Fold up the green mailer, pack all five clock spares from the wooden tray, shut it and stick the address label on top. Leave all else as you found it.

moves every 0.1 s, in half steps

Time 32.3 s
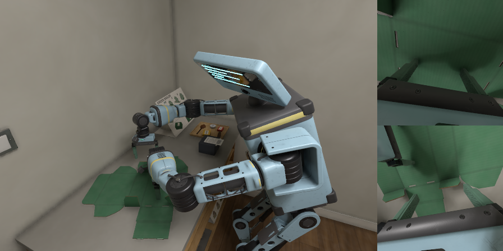C526 R438659483506599488400506502110e502606525 L461685446500600501507500600104e492620376

R497558501501500498500
R516526499e506508520
R523498502499502497500
R526482501498500490500
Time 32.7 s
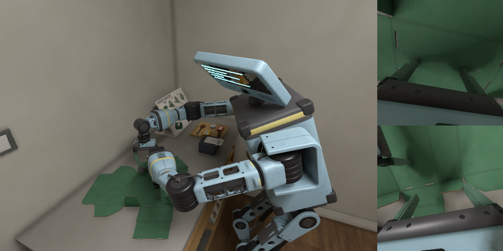C526 R440666483507599488400507502110e503609527 L461685446500600501507499600104e492620376

R534478498500500485500
R546478497500500485500
R556484498499500482500
R563490498499500482500
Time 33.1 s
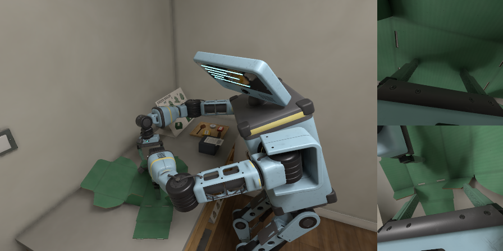C526 R448660483515598488401516503110e504607531 L461685446500600501507499600104e492620376

R565502497499500484500
R563514498500500487500e513510533
R555522499500498487500e513510528
R551528499500498487500
